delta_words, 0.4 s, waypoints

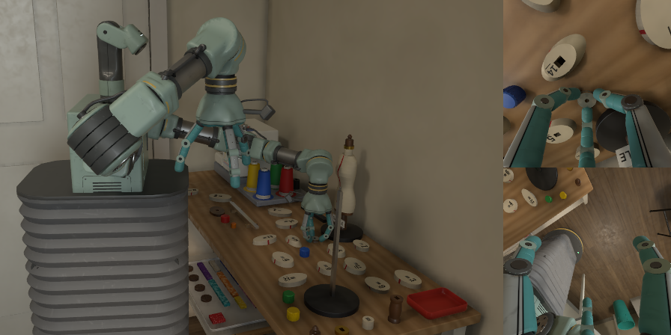R -53 299 964, 0 100 0, -61 0 -79, 142, tips 0 -82 147, 71 41 147, -71 41 147. L 216 681 1495, 0 100 0, -22 0 98, 26, tips 0 19 147, 18 -10 147, -19 -11 147. Base. Camera 696, 1 29 96, 100 -3 0

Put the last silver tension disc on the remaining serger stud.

R right 1t500500500i500500500m500500500 L left 1 up 11 away 5 tipaway 0 close 16t500494497i492504496m509505496 B500500500
